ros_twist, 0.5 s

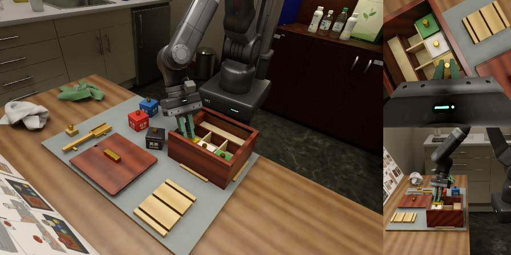R 506 26 97, 23 45 -86, 88 -47 -1, 14. Base. Camera 974 274 539, -70 -36 -61, -51 86 8

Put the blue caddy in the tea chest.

twist: {linear: {x: 0.000, y: 0.000, z: 0.000}, angular: {x: 0.00, y: 0.00, z: 0.00}}
gripper: {position: 0.029}
cmd_vel: {linear: {x: 0.000, y: 0.000}, angular: {z: 0.000}}
